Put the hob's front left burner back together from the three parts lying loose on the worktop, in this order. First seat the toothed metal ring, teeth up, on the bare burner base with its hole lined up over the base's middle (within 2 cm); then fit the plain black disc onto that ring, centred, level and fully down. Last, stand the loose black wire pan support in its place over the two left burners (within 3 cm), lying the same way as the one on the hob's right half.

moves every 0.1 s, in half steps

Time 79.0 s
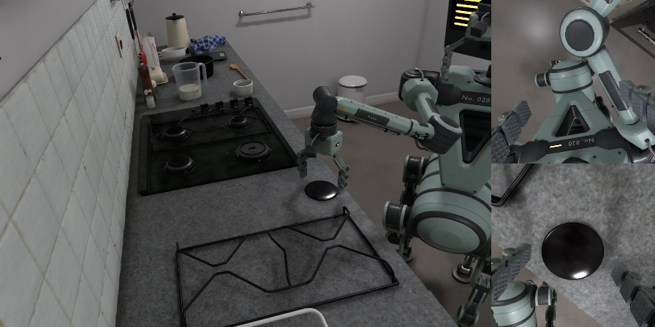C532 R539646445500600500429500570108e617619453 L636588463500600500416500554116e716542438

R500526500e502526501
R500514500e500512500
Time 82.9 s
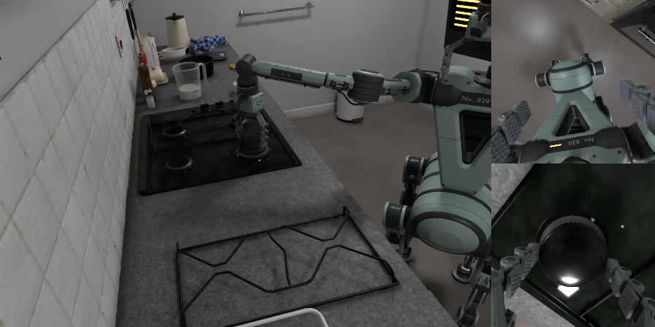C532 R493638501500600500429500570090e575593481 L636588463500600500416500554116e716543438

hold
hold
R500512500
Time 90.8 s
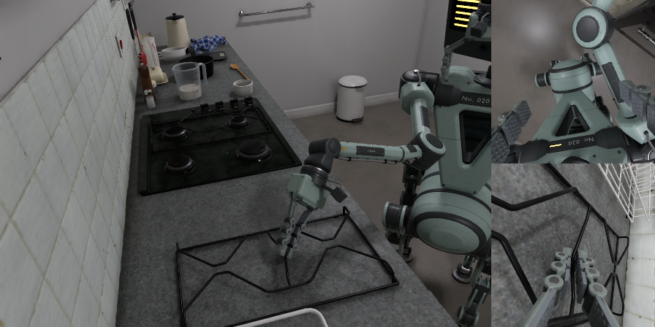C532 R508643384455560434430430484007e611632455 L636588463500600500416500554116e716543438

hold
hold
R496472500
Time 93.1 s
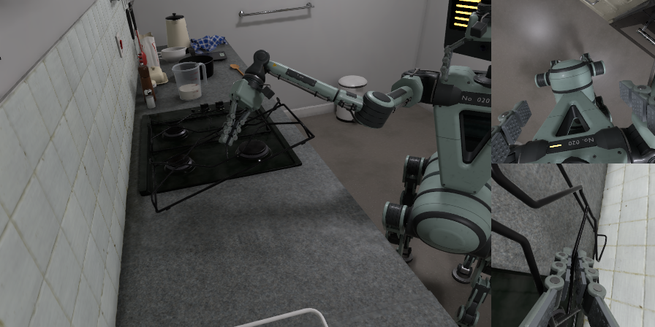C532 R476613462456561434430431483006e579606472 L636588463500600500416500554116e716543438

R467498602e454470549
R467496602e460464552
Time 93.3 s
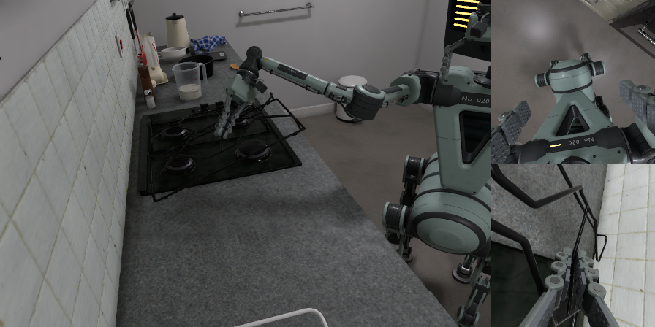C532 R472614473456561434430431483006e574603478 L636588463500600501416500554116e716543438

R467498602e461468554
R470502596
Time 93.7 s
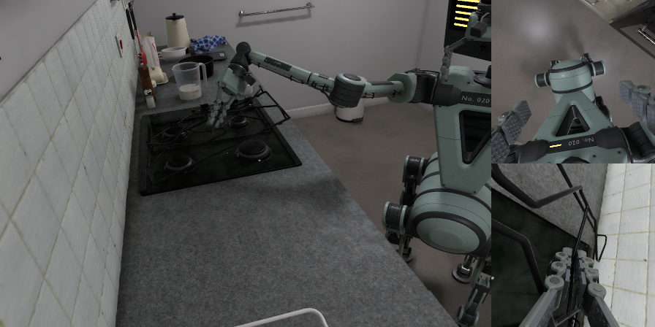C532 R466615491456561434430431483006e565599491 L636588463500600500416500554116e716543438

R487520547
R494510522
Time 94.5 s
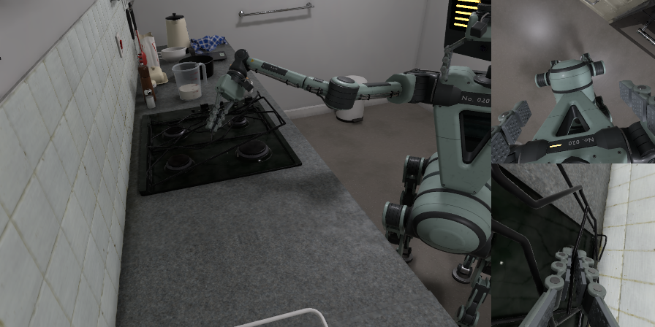C532 R464623498455560434430430484006e562602494 L636588463500600500416500554116e716543438

R506540507
R511540505e508502488
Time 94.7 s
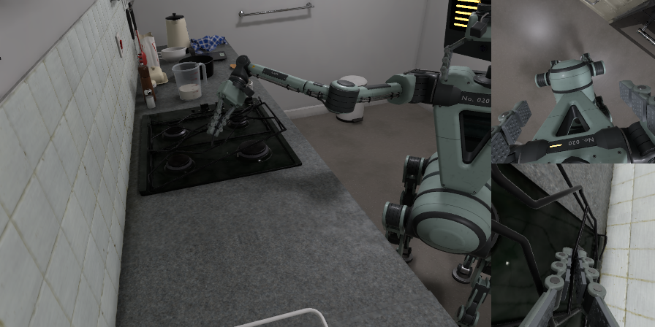C532 R464628499454560434430430485006e562604493 L636588463500600500416500554116e716543438

R514540502501500498500e508500488
R514540502
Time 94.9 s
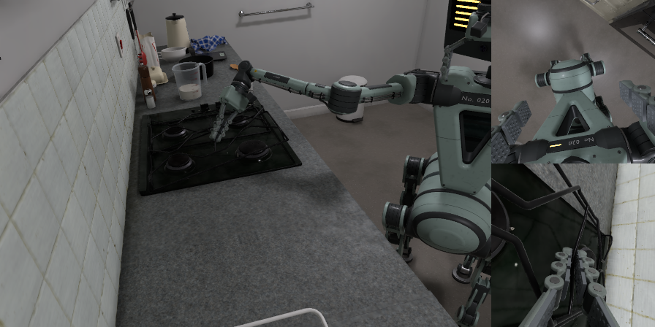C532 R466633499454560435430430485006e563604491 L636588463500600500416500554116e716543438

R512540503
R510536502
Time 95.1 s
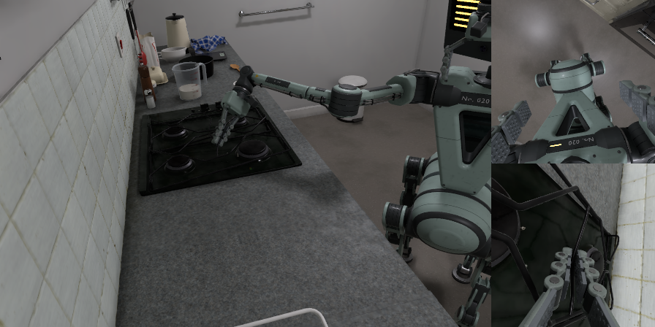C532 R467637500454560434430430485006e564606490 L636588463500600500416500554116e716543438

R508530502
R506524501
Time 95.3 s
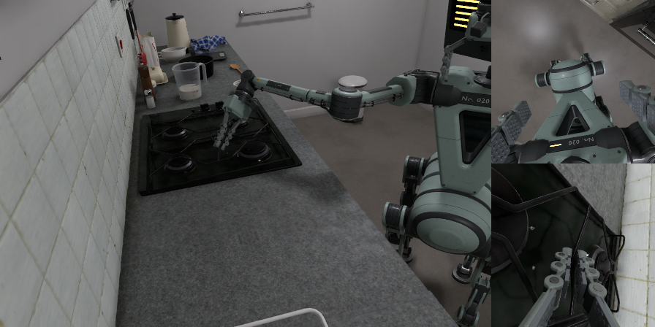C532 R468641500454560435430430485007e564608489 L636588463500600500416500554116e716543438

R504518500
R504510500
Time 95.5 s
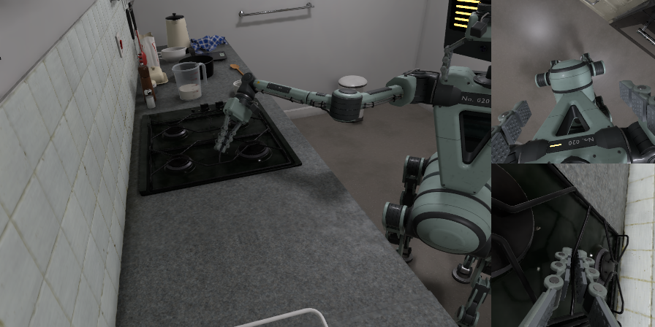C532 R468642500454560435430430485007e564609489 L636588463500600500416500554116e716543438

hold
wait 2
R498500499500500500510
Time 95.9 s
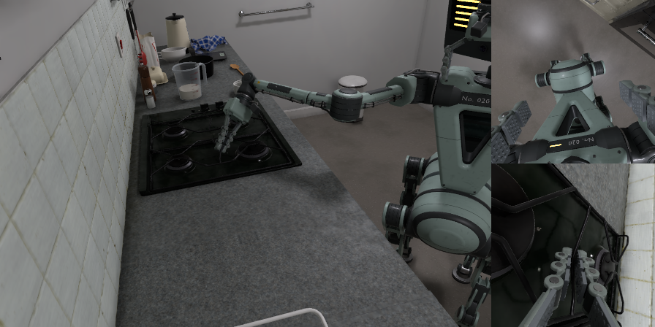C532 R468642500454560434430430485007e564609489 L636588463500600500416500554116e716543438

R498498499
hold
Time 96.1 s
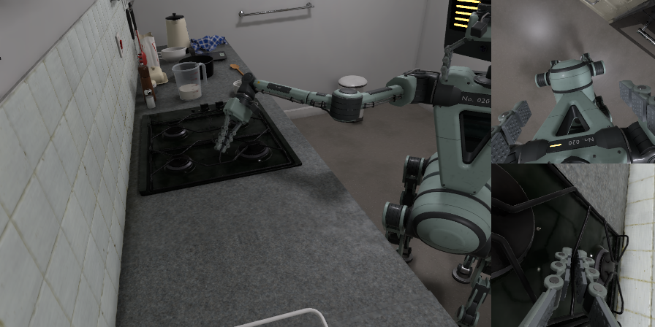C532 R468642500454560434430430484009e564609489 L636588463500600500416500554116e716543438

R500494500
R507486512
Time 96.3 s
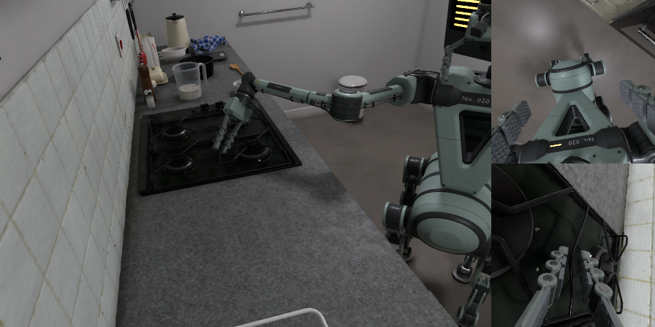C532 R468641500454560434430430484017e564609489 L636588463500600500416500554116e716543438

R514478522
R517468526e498472508
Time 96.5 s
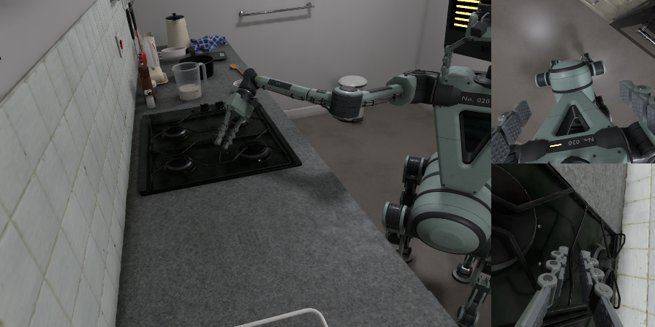C532 R470639503454560434430430485017e564607489 L636588463500600500416500554116e716543438

R518458526501500498540e501452512
R519442529500500500540
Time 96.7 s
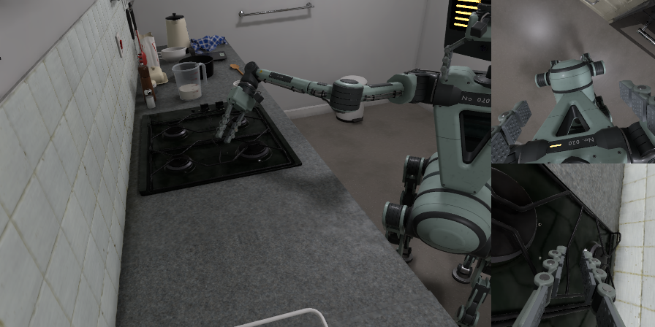C532 R472633506454560435430430485027e564602490 L636588463500600500416500554116e716543438

R523430531500500500540
R525426532501500498536e508436520
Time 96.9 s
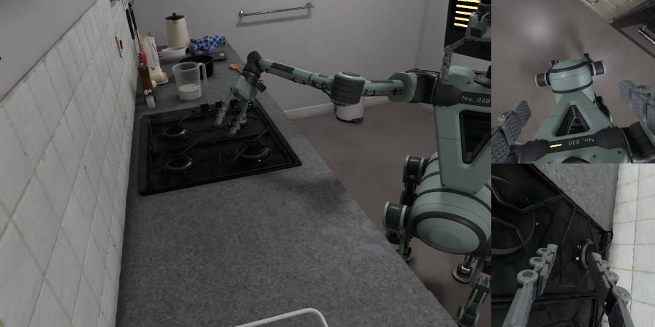C532 R474627508454560435430430485047e565597491 L636588463500600500416500554116e716543438

R521428530e511432523
R517440526e509442522
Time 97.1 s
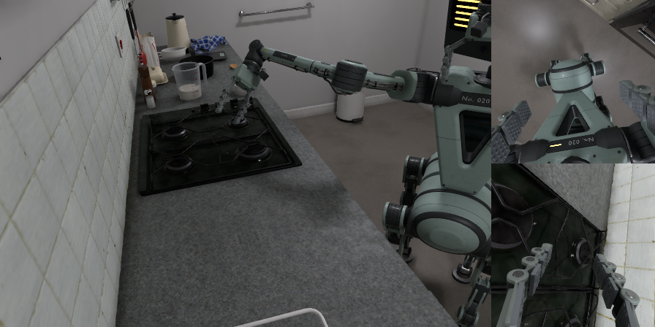C532 R477617513454561435430431485065e566589494 L636588463500600500416500554116e716543438

R514458518e508452520
R506478510e508470511
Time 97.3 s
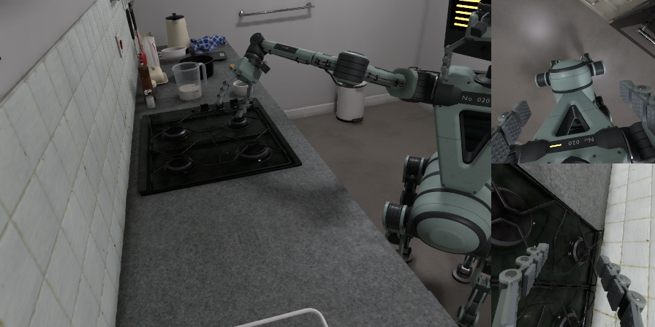C532 R478614514455561435430431484069e567584496 L636588463500600500416500554116e716543438

hold
hold
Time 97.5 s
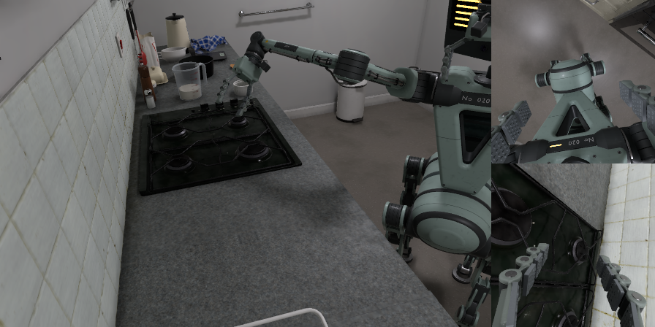C532 R478613514455561435430431484069e568583496 L636588463500600500416500554116e716543438

hold
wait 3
R501502498
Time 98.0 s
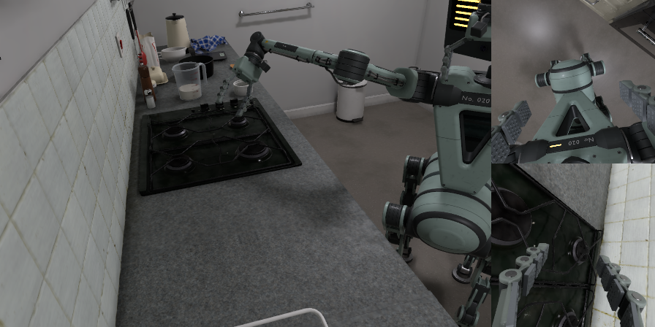C532 R478613514455561435430431484069e568583496 L636588463500600500416500554116e716543438

hold
hold
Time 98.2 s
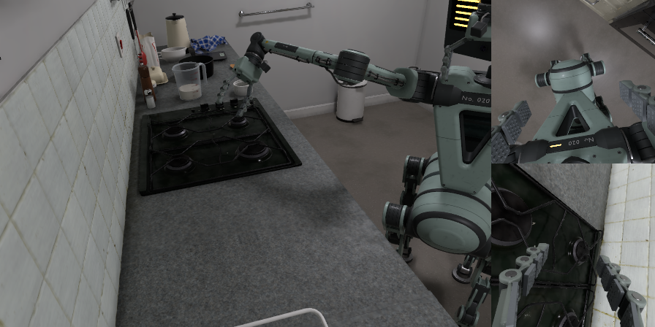C532 R478614514455561435430431485069e568583496 L636588463500600500416500554116e716543438

hold
hold
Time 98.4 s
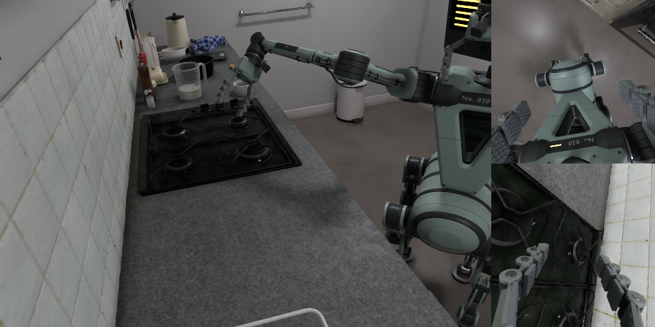C532 R478614514455561435430431485069e568583496 L636588463500600500416500554116e716543438

hold
hold
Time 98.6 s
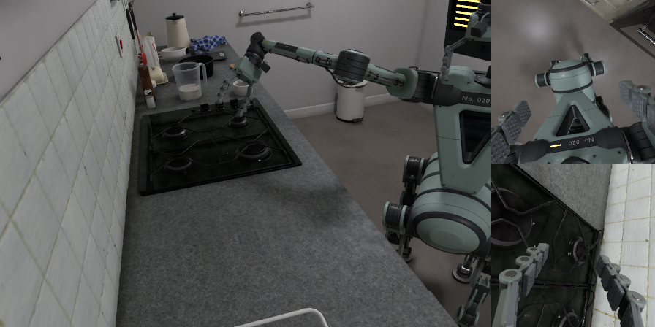C532 R478614514455561435430431484069e568583496 L636588463500600500416500554116e716543438

hold
hold
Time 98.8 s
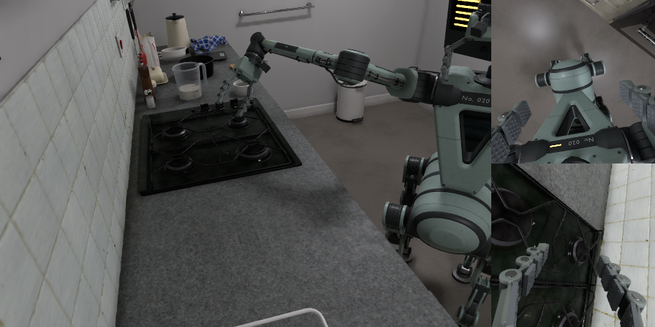C532 R478614514455561435430431484069e568583496 L636588463500600500416500554116e716543438

done
